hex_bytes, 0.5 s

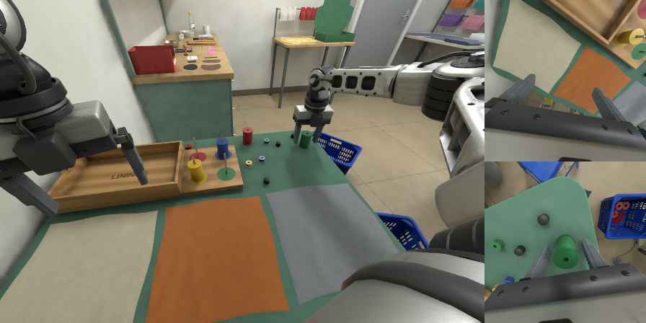R 228 380 540, 0 100 0, 100 0 6, 60. L -216 215 175, 0 100 0, 88 0 47, 110. Base. Head -28 42. Camera 410, 0 67 74, 100 0 0

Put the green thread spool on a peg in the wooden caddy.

8007FE816800800800C09800800800800800800000800800800800800
